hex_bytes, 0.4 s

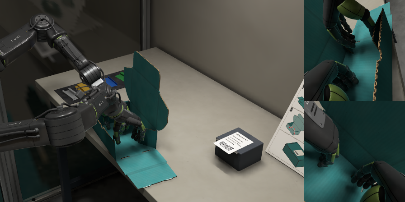R -84 909 1293, -7 100 -5, 82 9 56, 50, tips 14 16 124, 21 79 125, 4 81 125, -13 83 122, -27 85 109. L -131 942 1405, 1 100 0, -90 0 45, 40, tips 15 -19 125, 22 -74 126, 4 -75 125, -12 -76 122, -28 -78 110. Base. Camera 960, 0 50 86, 100 -1 0

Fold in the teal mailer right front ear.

8AE76D82C8977FC80A72B7FD7DC7FF7FF81C8007FF80E8028008008008008008007FC8038018008008009AE8008008007F27F87F5800800800800800800800800800800800800
